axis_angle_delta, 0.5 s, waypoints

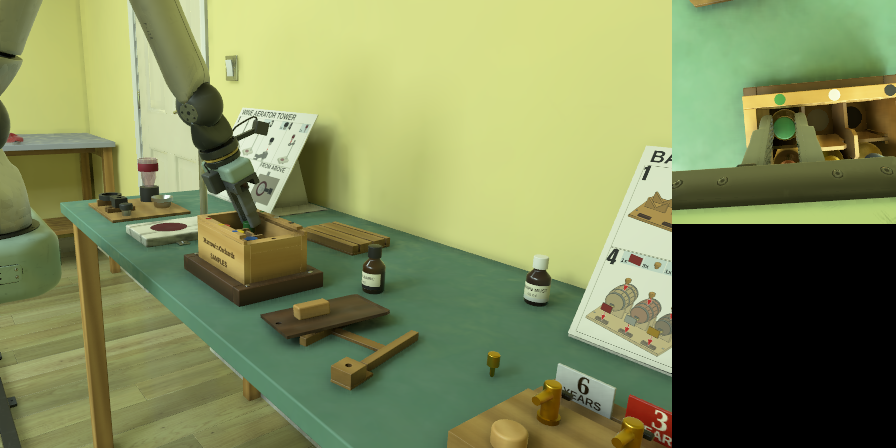R 454 -87 96, 41 0 -91, 0 -100 0, 22. Camera -11 -947 332, 60 77 -24, 79 -61 3

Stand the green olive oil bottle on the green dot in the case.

position: 0.0 0.0 0.0; gripper: 3.7
